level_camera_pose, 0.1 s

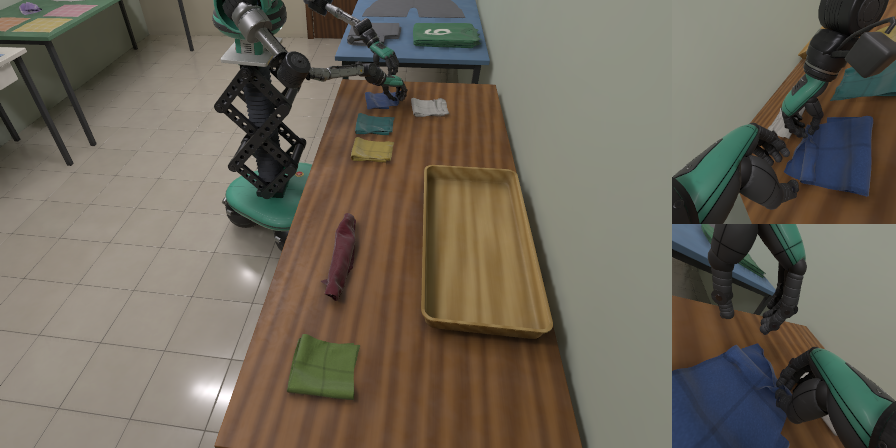R 219 875 1789, 22 97 12, 85 -25 47, 3, tips 16 43 120, 21 59 123, 4 63 124, -12 62 122, -28 64 109. L 185 818 1892, 15 98 -14, -71 21 67, 35, tips 15 -22 124, 21 -72 125, 4 -72 125, -12 -73 122, -28 -75 110. Base. Camera 1680, -2 66 75, 100 3 0
R555719697522597512585475547003t500500500i500500500m500500500r500500500l500500500 L546704723515598486429521567035t500500500i500500500m500500500r500500500l500500500 B500500500

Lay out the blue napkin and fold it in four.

R554719697522597512585475547000t500503499i500496499m500498499r500497500l500497500
